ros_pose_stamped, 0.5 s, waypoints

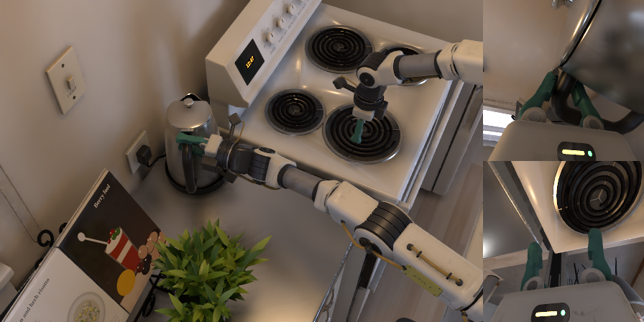R 484 -238 123, 0 0 -100, 0 -100 0, 72. L 815 57 204, 99 12 -1, 1 -14 -99, 18. Camera 280 748 1290, 29 -52 -80, -89 -46 -2
right_pose: {position: {x: 0.4836, y: -0.2379, z: 0.1234}, orientation: {x: -1.000, y: 0.001, z: 0.001, w: 0.000}}
right_gripper: {position: 0.0720}
left_pose: {position: {x: 0.8147, y: 0.0574, z: 0.2040}, orientation: {x: -0.563, y: 0.434, z: -0.502, w: 0.493}}
left_gripper: {position: 0.0179}

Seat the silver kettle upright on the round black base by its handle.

right_pose: {position: {x: 0.4825, y: -0.2377, z: 0.1239}, orientation: {x: -1.000, y: 0.001, z: 0.001, w: 0.000}}
left_pose: {position: {x: 0.8135, y: 0.0557, z: 0.2027}, orientation: {x: -0.553, y: 0.467, z: -0.468, w: 0.506}}
left_gripper: {position: 0.0000}
